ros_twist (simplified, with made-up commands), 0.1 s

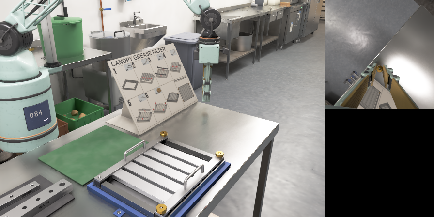R 752 474 928, 1 1 -100, 55 -84 0, 24. Base. Camera 1357 -640 1422, -56 73 -41, 79 61 0

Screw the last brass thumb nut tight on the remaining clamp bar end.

twist: {linear: {x: 0.012, y: -0.135, z: 0.159}, angular: {x: 0.02, y: -0.03, z: 0.63}}
gripper: {position: 0.016}
cmd_vel: {linear: {x: 0.000, y: 0.000}, angular: {z: 0.00}}
